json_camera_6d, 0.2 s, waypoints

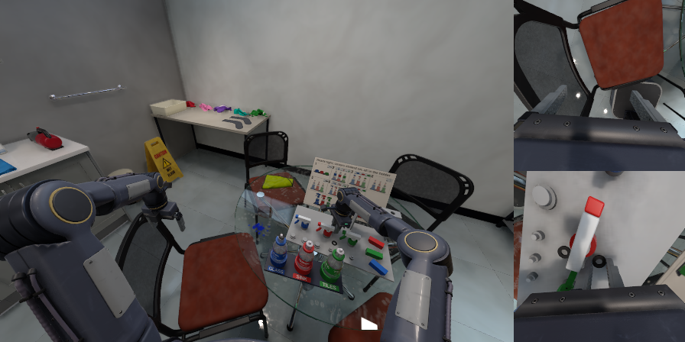R 387 286 851, 0 82 57, -5 -57 82, 23. L -355 222 687, 0 82 57, 99 7 -11, 110. Base. Camera 758, 0 -82 -57
{"right": {"position": [0.387, 0.286, 0.851], "rotation": [-0.999, 0.029, -0.038, -0.048, -0.572, 0.819], "gripper": 0.023}, "left": {"position": [-0.355, 0.222, 0.687], "rotation": [0.132, -0.568, 0.813, 0.991, 0.075, -0.109], "gripper": 0.110}, "base": [0.000, 0.000, 0.000]}

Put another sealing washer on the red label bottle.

{"right": {"position": [0.381, 0.254, 0.821], "rotation": [-1.000, 0.014, -0.017, -0.022, -0.572, 0.820], "gripper": 0.017}, "left": {"position": [-0.355, 0.222, 0.687], "rotation": [0.132, -0.569, 0.812, 0.991, 0.075, -0.109], "gripper": 0.110}, "base": [0.000, 0.000, 0.000]}
